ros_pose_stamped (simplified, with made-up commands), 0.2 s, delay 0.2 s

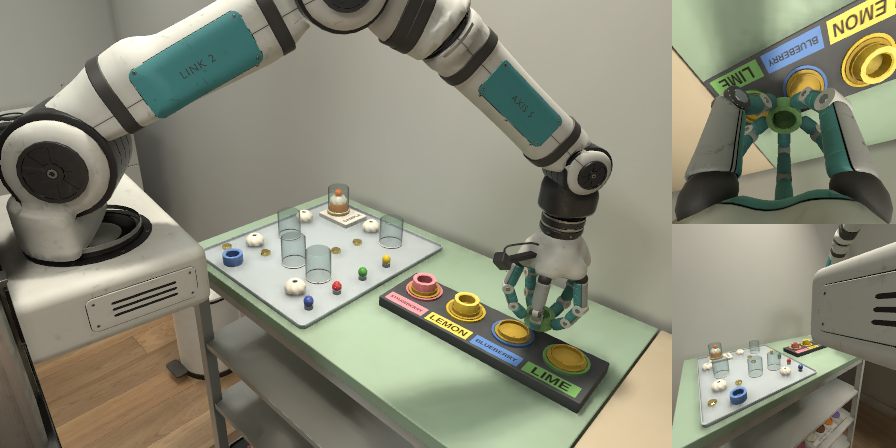R 634 -290 88, 0 1 -100, 94 34 0, 40, tips 0 -27 146, 26 -9 147, 17 22 147, -16 23 146, -26 -8 147. Base. Camera -27 -618 581, 54 71 -45, 80 -60 0
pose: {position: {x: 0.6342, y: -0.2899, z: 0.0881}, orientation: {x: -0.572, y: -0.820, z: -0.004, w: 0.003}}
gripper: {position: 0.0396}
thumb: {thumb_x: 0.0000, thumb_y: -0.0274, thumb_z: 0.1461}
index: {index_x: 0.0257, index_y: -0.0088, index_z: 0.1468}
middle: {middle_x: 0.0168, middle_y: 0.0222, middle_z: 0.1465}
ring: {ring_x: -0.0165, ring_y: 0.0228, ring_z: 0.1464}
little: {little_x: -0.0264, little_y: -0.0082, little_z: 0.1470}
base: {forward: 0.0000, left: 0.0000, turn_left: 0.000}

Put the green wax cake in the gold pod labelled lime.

pose: {position: {x: 0.6396, y: -0.3444, z: 0.0724}, orientation: {x: -0.573, y: -0.820, z: -0.002, w: 0.000}}
gripper: {position: 0.0246}
thumb: {thumb_x: 0.0000, thumb_y: -0.0230, thumb_z: 0.1442}
index: {index_x: 0.0163, index_y: -0.0058, index_z: 0.1430}
middle: {middle_x: 0.0112, middle_y: 0.0152, middle_z: 0.1428}
ring: {ring_x: -0.0121, ring_y: 0.0168, ring_z: 0.1434}
little: {little_x: -0.0173, little_y: -0.0053, little_z: 0.1431}
